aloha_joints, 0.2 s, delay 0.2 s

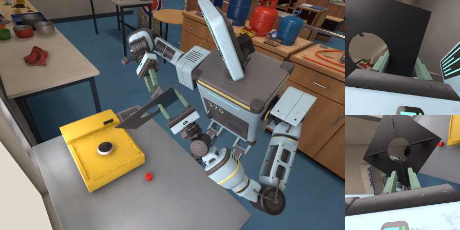R joints 9 103 47 129 141 -39 45, 420 -191 360, 37 84 -40, 12 -47 -88, 30. L joints 85 21 -58 115 -138 -11 67, 442 -85 372, 9 -80 60, -79 31 53, 64. Torso joints 361. Base. Camera 860 307 792, -57 -49 -66, -70 71 8
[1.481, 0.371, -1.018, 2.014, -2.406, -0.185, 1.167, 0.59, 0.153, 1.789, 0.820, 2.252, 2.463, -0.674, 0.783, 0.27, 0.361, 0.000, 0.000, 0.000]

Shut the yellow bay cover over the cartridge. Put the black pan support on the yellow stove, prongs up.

[1.483, 0.369, -1.020, 2.012, -2.408, -0.189, 1.165, 0.50, 0.024, 1.951, 0.833, 2.270, 2.513, -0.456, 0.735, 0.27, 0.361, 0.000, 0.000, 0.000]
